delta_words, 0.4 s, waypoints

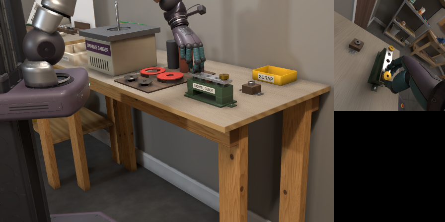R 67 328 1282, 0 100 0, 43 0 -90, 19, tips 14 29 124, 25 65 125, 5 61 123, -10 42 57, -22 41 51. Base. Camera 421, -2 34 94, 100 6 0

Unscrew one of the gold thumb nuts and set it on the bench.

R right 2 away 1 ccw 13 open 7t500496500i500504500m500504500r500499500l500500500 B500500500
